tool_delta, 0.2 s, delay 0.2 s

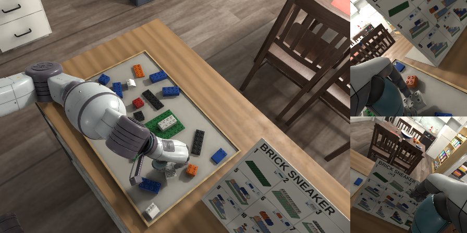R 212 483 -16, 0 100 0, 82 0 57, 119, tips 21 -14 152, 30 130 154, 6 130 155. L 81 795 287, 3 100 1, -97 3 -24, 12, tips 21 -35 153, 23 -81 155, 9 -54 84. Base. Camera 848, 10 85 51, 99 -12 0

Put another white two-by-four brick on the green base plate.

R501500500t500500500 L428515479499503566488t503474492i504525492m500500495 B500500500
